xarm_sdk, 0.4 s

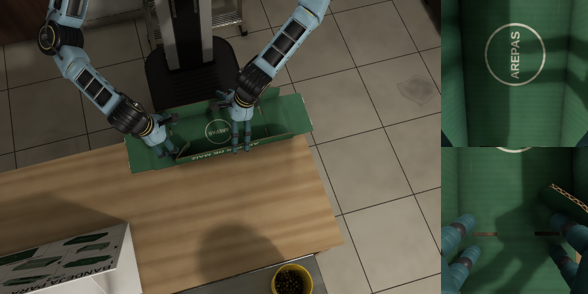R 515 -166 29, 1 41 -91, 100 -2 0, 73, tips 19 -46 131, 19 43 132, -19 46 131, -19 -46 131. L 521 14 49, 0 -25 -97, -100 2 -1, 112, tips 18 94 113, 19 -94 113, -19 -93 114, -19 95 112. Base. Camera 997 -146 1165, -34 9 -93, 26 96 0
right.set_servo_cartesian([515.5, -166.0, 29.2, -179.7, -24.3, 88.5])
right.set_gripper_position(554)
right.move_thumb(18.6, -45.6, 131.3)
right.move_index(18.6, 43.3, 131.6)
right.move_middle(-18.6, 45.7, 131.1)
right.move_ring(-18.6, -46.0, 131.0)
left.set_servo_cartesian([520.5, 13.7, 48.5, -179.6, -14.5, -91.1])
left.set_gripper_position(850)
left.move_thumb(18.2, 94.4, 112.8)
left.move_index(18.6, -94.4, 112.8)
left.move_middle(-18.6, -93.4, 113.6)
left.move_ring(-18.6, 95.2, 112.0)
base.move(0.0, 0.0, 0.0)

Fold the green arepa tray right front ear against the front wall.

right.set_servo_cartesian([502.9, -255.1, 28.8, -179.6, -24.3, 88.5])
right.set_gripper_position(575)
right.move_thumb(18.6, -44.9, 131.1)
right.move_index(18.6, 45.8, 130.5)
right.move_middle(-18.6, 45.6, 131.2)
right.move_ring(-18.6, -45.4, 131.1)
left.set_servo_cartesian([519.7, 13.2, 40.6, -179.8, -15.1, -91.1])
left.move_thumb(18.2, 94.4, 112.7)
left.move_middle(-18.6, -93.4, 112.6)
left.move_ring(-18.6, 94.0, 112.9)
base.move(0.1, -0.1, 0.0)
